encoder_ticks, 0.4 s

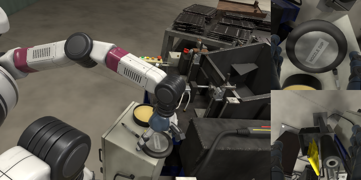R joints 170 48 67 115 119 88 151, 576 -214 99, 0 0 -100, 0 100 0, 126, tips 0 -75 145, 23 74 147, 0 74 147, -23 74 147. L joints 150 -2 51 44 -46 -82 60, 801 40 23, 0 0 -100, -91 -42 -1, 126, tips 0 76 145, 23 -74 147, 0 -74 147, -23 -74 147. Torso joints 14. Camera 663 -368 555, 7 80 -60, 100 -3 8
3982,2595,2813,3352,3405,3054,3761,126,0,-75,145,23,74,147,0,74,147,-23,74,147,3755,2020,2625,2546,1528,1115,2728,126,0,76,145,23,-74,147,0,-74,147,-23,-74,147,14

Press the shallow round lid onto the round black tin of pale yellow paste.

3981,2594,2812,3351,3404,3053,3760,126,0,-75,145,23,74,147,0,74,147,-23,74,147,3746,2020,2622,2549,1527,1125,2729,126,0,76,145,23,-74,147,0,-74,147,-23,-74,147,14
